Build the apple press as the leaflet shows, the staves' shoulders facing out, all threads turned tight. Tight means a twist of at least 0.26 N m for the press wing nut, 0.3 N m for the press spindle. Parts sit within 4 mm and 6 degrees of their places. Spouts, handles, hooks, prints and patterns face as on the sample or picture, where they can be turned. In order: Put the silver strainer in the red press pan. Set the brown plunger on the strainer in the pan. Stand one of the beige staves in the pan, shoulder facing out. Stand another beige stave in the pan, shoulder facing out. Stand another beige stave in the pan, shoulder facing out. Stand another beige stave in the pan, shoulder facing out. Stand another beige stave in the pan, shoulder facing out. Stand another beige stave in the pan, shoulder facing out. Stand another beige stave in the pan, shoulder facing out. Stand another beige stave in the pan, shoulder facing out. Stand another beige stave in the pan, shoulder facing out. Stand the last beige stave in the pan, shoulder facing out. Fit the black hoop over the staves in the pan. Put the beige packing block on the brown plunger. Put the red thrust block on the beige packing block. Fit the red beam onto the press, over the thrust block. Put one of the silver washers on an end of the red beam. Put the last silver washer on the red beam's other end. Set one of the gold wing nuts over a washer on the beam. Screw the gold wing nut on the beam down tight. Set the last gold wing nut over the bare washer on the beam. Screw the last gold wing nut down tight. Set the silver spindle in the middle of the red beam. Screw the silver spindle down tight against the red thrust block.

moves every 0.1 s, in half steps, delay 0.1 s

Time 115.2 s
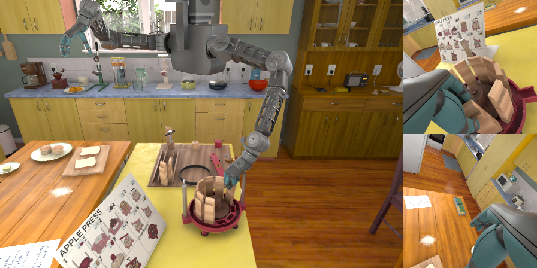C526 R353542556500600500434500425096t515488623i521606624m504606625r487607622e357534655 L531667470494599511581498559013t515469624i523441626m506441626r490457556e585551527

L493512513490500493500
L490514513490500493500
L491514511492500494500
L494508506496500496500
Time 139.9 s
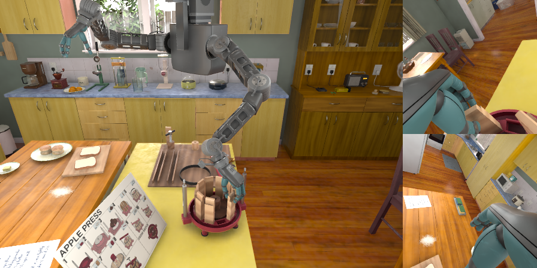C526 R353542556500600500434500425096t515488623i521606624m504606625r487607622e357534655 L530666450501600499416501554023t515472624i524434625m507434625r490460565e565573521

L478446546501530499500
L465456576501550499500
L455468597501564499500
L450480610501570501500
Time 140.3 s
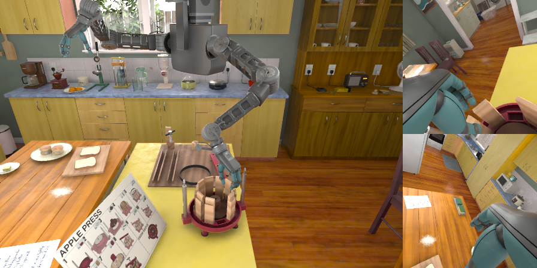C526 R353542556500600500434500425096t515488623i521606624m504606625r487607622e357534655 L526655460501600499430502571031t515476624i524430625m507430625r490460566e575564523

L446488611501572501500
L444496615503576500500
L443502617503578500500
L443506617503576500500
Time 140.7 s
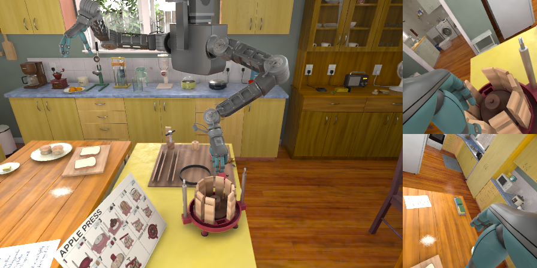C526 R353542556500600500434500425096t515488623i521606624m504606625r487607622e357534655 L514652483501600499477501597031t515476624i524430625m507430625r490460566e583554527

L443508617503576500500
L446508614501576501500
L447506612501574501500
L446508614503574500500
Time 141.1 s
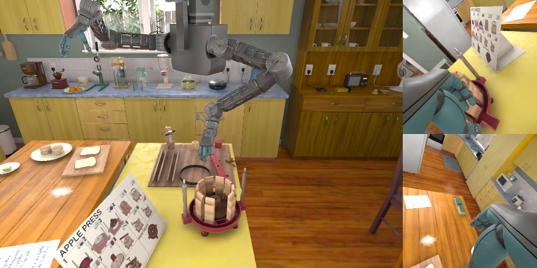C526 R353542556500600500434500425096t515488623i521606624m504606625r487607622e357534655 L502653509500600499533501594031t515476624i524430625m507430625r490460566e586552529

L443508614503576500500
L444508615501576501500
L444506615501576501500e483532494
L444508615501576499500
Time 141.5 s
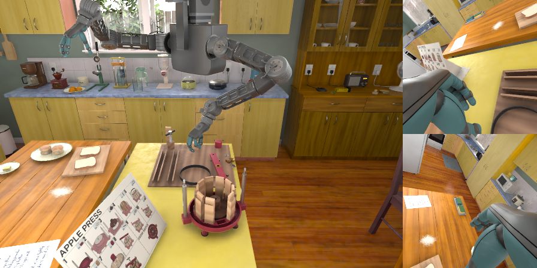C526 R353542556500600500434500425096t515488623i521606624m504606625r487607622e357534655 L491654533500600500578500562031t515476624i524430625m507430625r490460566e585557529

L443506614501576499500
L444506615503576500500
L446506611501574501500
L446508611501574501500e427556476
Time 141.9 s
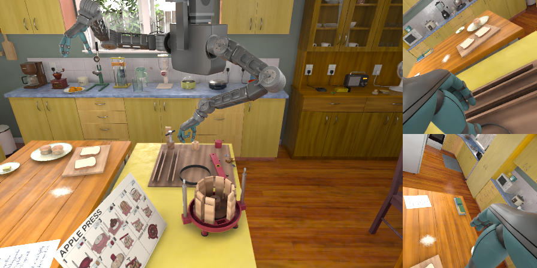C526 R353542556500600500434500425096t515488623i521606624m504606625r487607622e357534655 L479656558500600500600500510031t515476624i524430625m507430625r490460566e578567527

L444508615500576500500
L443506614500578500500
L443506614501578499500
L445506609501576499500
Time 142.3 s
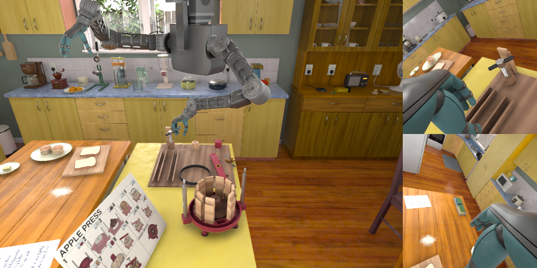C526 R353542556500600500434500425096t515488623i521606624m504606625r487607622e357534655 L467657583500600500589500455031t515476624i524430625m507430625r490460566e559580522

L445506609500574500500e330524492
L445506612500574500500
L443506614501576499500
L445508612501574499500
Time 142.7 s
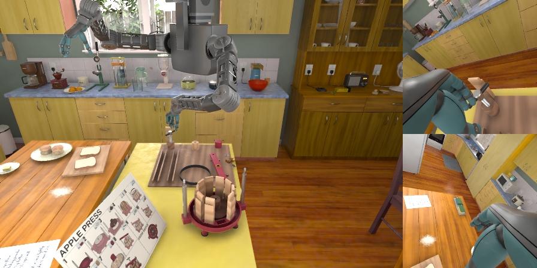C526 R353542556500600500434500425096t515488623i521606624m504606625r487607622e357534655 L455658607500600500552500414031t515476624i524430625m507430625r490460566e523586520

L449512605500570500500
L459522587501556501500
L471530565503540500500
L485530537501524499500
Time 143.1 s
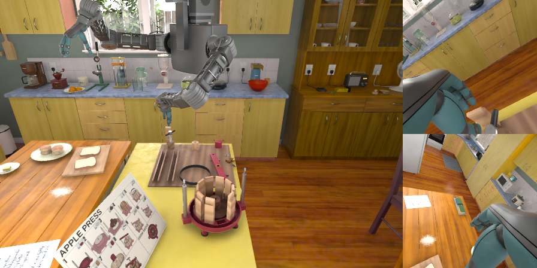C526 R353542556500600500434500425096t515488623i521606624m504606625r487607622e357534655 L444662629500600500504500400031t515476624i524430625m507430625r490460566e490586534

L493524518500512500500
hold
L500504500
hold
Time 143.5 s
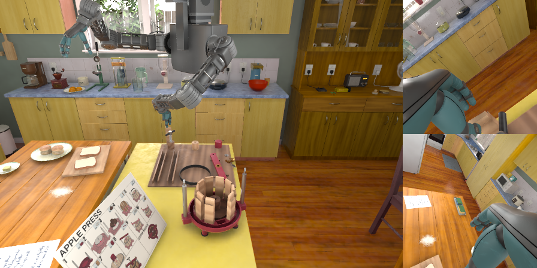C526 R353542556500600500434500425096t515488623i521606624m504606625r487607622e357534655 L442667635501600500492500400031t515476624i524430625m507430625r490460566e485589541

hold
L501510501
L501524501
L503538503
